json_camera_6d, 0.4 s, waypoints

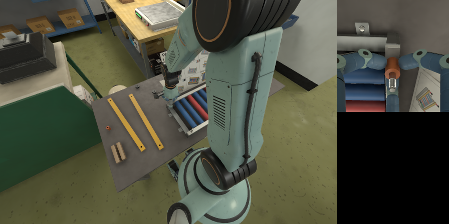R 12 -64 709, 0 50 87, -4 -87 50, 19, tips 0 -18 132, 15 9 131, -15 8 132. Base. Head -31 60. Camera 645, 0 -50 -87
{"arm": {"position": [0.012, -0.064, 0.709], "rotation": [-0.999, 0.035, -0.017, -0.039, -0.867, 0.496], "gripper": 0.019, "thumb": [0.000, -0.018, 0.132], "index": [0.015, 0.009, 0.131], "middle": [-0.015, 0.008, 0.132]}, "base": [0.000, 0.000, 0.000], "head": [-0.539, 1.050]}

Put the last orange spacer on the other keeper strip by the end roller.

{"arm": {"position": [0.012, -0.064, 0.709], "rotation": [-0.999, 0.035, -0.017, -0.039, -0.868, 0.496], "gripper": 0.029, "thumb": [0.000, -0.022, 0.133], "index": [0.019, 0.011, 0.133], "middle": [-0.019, 0.011, 0.133]}, "base": [0.000, 0.000, 0.000], "head": [-0.537, 1.050]}
